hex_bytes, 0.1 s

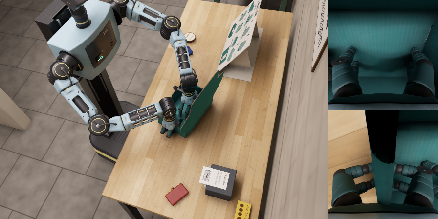R -92 1319 723, 2 100 2, 59 -3 81, 4, tips 19 -12 107, 19 9 106, -19 9 106, -19 -11 106. L 1 1305 843, 1 100 0, 58 0 81, 112, tips 18 66 131, 19 -66 130, -19 -66 131, -19 66 131. Base. Camera 2119, -9 84 54, 99 10 0

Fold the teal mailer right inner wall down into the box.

7FF7E580285B8057FFF138007E580780081C80680081C8078007DE80680080080080080080000080080080080080080080080080080080F7F9800800800
